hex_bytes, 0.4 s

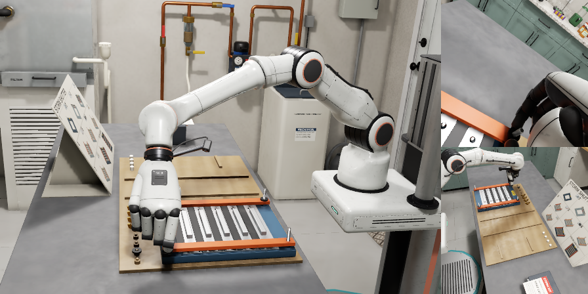R -89 603 993, 0 100 0, 9 0 -100, 8, tips 24 44 154, 26 81 156, 9 64 90, -14 61 81, -31 59 73. Base. Camera 645, 2 34 94, 100 -5 0

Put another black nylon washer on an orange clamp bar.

800800800800800800E9E7FD7C57FB7FE8367F9800800800800800800800800800800800800
